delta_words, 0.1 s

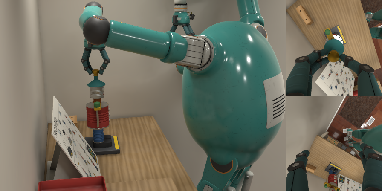R 164 365 2140, 1 100 1, 70 0 -72, 126, tips 0 -75 146, 12 74 147, -12 74 147. L -195 416 1851, 0 100 1, 92 1 -39, 27, tips 0 22 145, 12 -23 146, -12 -20 146. Base. Camera 745, 0 27 96, 100 2 0

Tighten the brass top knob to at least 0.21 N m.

R right 0 L up 6 open 9t500508500i500493500m500490500 B500500500
